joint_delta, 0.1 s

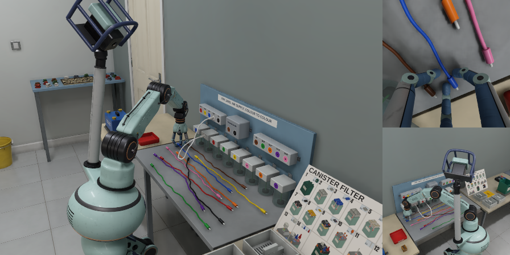R joints -39 52 64 -7 56 -74, 467 410 15, 0 0 -100, -46 89 1, 27, tips 0 -21 146, 19 11 146, -19 11 146. Torso joints 215. Base. Camera -397 -1257 871, 46 81 -37, 87 -49 0

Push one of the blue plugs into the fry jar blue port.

R500498501502501498501t500499500i500500500m499500500
